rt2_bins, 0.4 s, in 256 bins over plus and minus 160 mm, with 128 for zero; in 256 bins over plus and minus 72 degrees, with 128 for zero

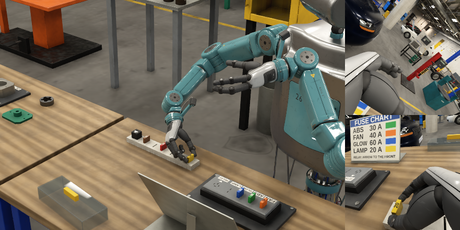R 405 -268 37, -18 74 -64, 97 23 0, 18, tips 15 24 124, 15 70 126, 7 44 75. L 475 -43 442, 51 -85 -10, -84 -52 15, 96, tips 15 12 123, 21 -106 124, 4 -106 125. Base. Camera 1403 937 1035, -54 -70 -47, -79 61 0

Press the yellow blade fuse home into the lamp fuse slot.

0 128 128 128 128 128 128 255 129 134 127 129 120 127 128 128 128 128 128 128 128 128 128 0 128 128 128 128 128 128 128 128 128 128 128 128
